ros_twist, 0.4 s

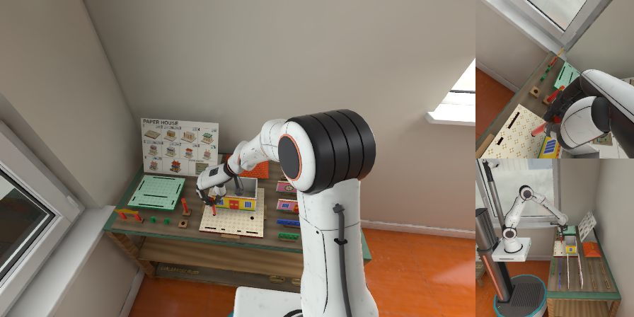R 496 324 890, 0 1 -100, -1 100 1, 2, tips 22 53 176, 34 73 178, 9 81 178, -14 61 79, -31 59 72. Base. Camera 23 166 1615, 71 8 -70, 11 -99 0

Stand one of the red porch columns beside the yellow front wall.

twist: {linear: {x: 0.003, y: -0.002, z: -0.007}, angular: {x: 0.01, y: -0.01, z: 0.00}}
gripper: {position: 0.000}
thumb: {thumb_x: 0.000, thumb_y: 0.000, thumb_z: 0.000}
index: {index_x: 0.000, index_y: 0.000, index_z: 0.000}
middle: {middle_x: 0.000, middle_y: 0.000, middle_z: 0.000}
ring: {ring_x: 0.000, ring_y: 0.000, ring_z: 0.000}
little: {little_x: 0.000, little_y: 0.000, little_z: 0.000}
cmd_vel: {linear: {x: 0.000, y: 0.000}, angular: {z: 0.000}}
